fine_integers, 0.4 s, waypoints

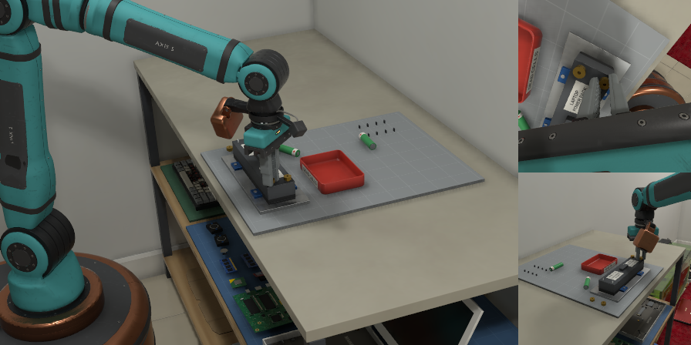R 616 -227 73, 0 0 -100, -57 -82 0, 14. Camera 541 -1786 898, 3 89 -46, 100 -7 -7
61569,-22674,7332,-29963,9355,24,1381

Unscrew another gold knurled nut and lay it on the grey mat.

61603,-22688,7263,-24036,20186,43,2881
